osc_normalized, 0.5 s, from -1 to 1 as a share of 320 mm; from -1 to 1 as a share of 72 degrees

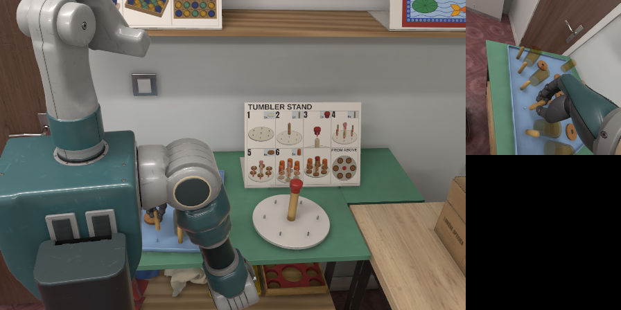R 419 -104 1017, -2 -1 -100, 75 66 -2, 6, tips 15 34 124, 24 54 125, 6 54 125, -10 41 58, -21 40 53. Base. Camera -535 -111 1867, 81 -18 -56, -19 -98 4

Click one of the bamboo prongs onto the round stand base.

[-0.105, -0.350, 0.083, 0.012, 0.000, -0.051, 1.00, 0.002, 0.007, -0.002, -0.001, -0.003, -0.003, 0.000, -0.003, -0.002, 0.000, 0.004, -0.002, -0.001, 0.001, -0.003, 0.000, 0.000, 0.000]
